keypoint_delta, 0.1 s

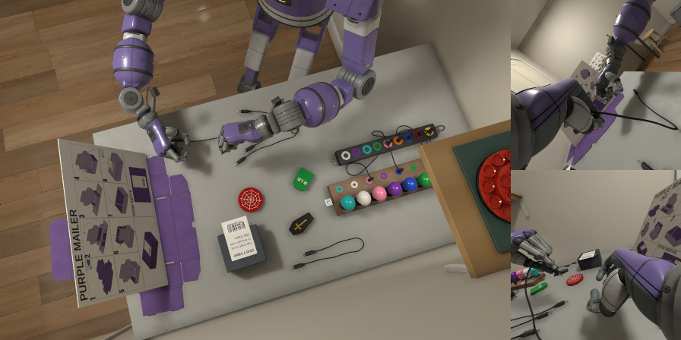R -191 1098 326, 81 56 -16, -1 -26 -97, 10, tips 18 29 106, 18 65 108, 7 43 74, -10 40 66. L -80 1047 317, -40 86 -32, 91 42 0, 0, tips 15 -36 124, 16 -56 125, 6 -45 63, -10 -42 56. Base. Camera 1181, 1 97 23, 100 -1 0

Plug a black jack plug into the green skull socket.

R491484514457545510459547500t500500500i500500500m500500500r500500500 L511504501505502499505502496t502483494i503517493m500500500r500500500 B500500500
